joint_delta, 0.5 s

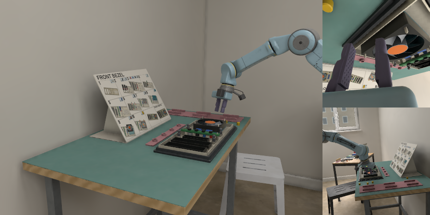R joints 5 41 -9 79 7 70 -99, 670 -54 81, 12 27 -96, -82 57 6, 30. Torso joints 418. Base. Camera 363 1166 352, 45 -87 -21, -89 -46 0

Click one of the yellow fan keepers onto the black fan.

R445593397374368582630496 B500500500
